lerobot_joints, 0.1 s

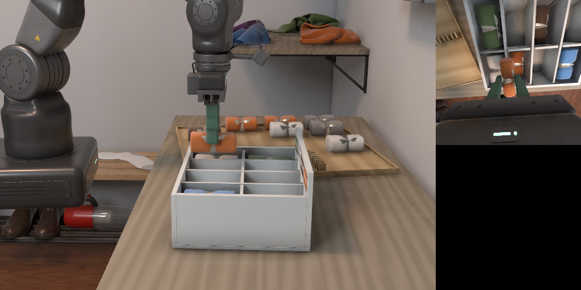R joints 23 30 98 1 52 -17, 429 -226 136, 0 1 -100, -12 -99 -1, 28. Torso joints 425. Base. Camera 363 -1267 419, 7 96 -28, 100 -7 0
{"j1.pos": 23.1, "j2.pos": 30.4, "j3.pos": 97.5, "j4.pos": 0.7, "j5.pos": 52.1, "j6.pos": -16.7, "grip.pos": 25, "t1.pos": 425.5, "forward.pos": 0.0, "left.pos": 0.0, "turn_left.pos": 0.0}

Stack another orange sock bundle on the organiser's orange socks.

{"j1.pos": 25.8, "j2.pos": 31.9, "j3.pos": 95.4, "j4.pos": 0.0, "j5.pos": 52.6, "j6.pos": -18.6, "grip.pos": 14, "t1.pos": 425.5, "forward.pos": 0.0, "left.pos": 0.0, "turn_left.pos": 0.0}
